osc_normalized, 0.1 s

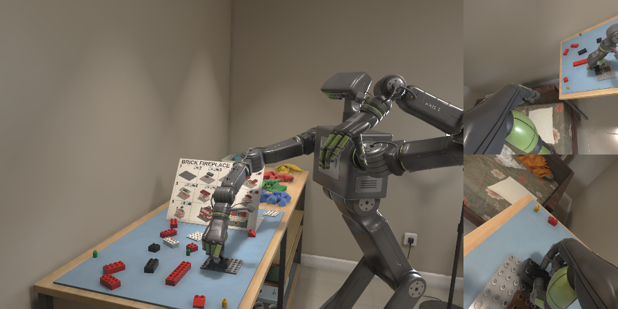R 550 131 840, 0 -1 -100, 46 89 -1, 7, tips 18 30 107, 18 62 108, 6 44 67, -10 41 60, -22 41 54. L 276 403 1228, 0 0 -100, -100 0 0, 96, tips 15 12 123, 21 -106 124, 4 -106 125, -13 -107 122, -28 -104 102. Base. Camera 781 1256 1410, -23 -96 -18, -97 23 3

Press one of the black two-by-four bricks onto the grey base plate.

[0.001, 0.001, -0.012, 0.008, -0.001, 0.000, 0.92, 0.000, 0.000, 0.000, 0.000, 0.000, 0.000, 0.000, 0.000, 0.000, 0.000, 0.000, 0.000, 0.000, 0.000, 0.000, 0.000, 0.000, 0.000, 0.000, 0.000, 0.000, -1.00, 0.000, 0.000, 0.000, 0.000, 0.000, 0.000, 0.000, 0.000, 0.000, 0.000, 0.000, 0.000, 0.000, 0.000, 0.000, 0.000, 0.000, 0.000]
